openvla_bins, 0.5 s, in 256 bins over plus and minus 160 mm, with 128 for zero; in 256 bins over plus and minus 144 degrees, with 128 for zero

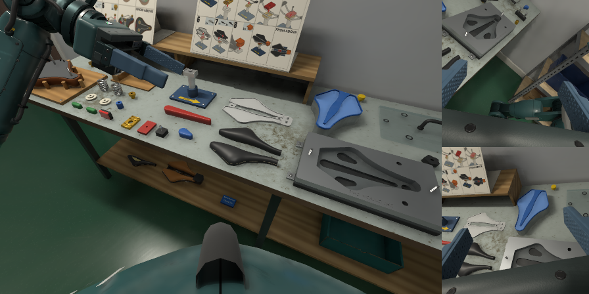R 384 -137 252, 4 -36 93, 99 12 0, 110. L -86 -125 350, 89 42 17, -5 46 -89, 110. Base. Head 0 47. Camera 1331, 0 -68 -73

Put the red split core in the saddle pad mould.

128 128 128 128 128 128 255 128 128 128 128 128 128 255 190 161 128 128 128
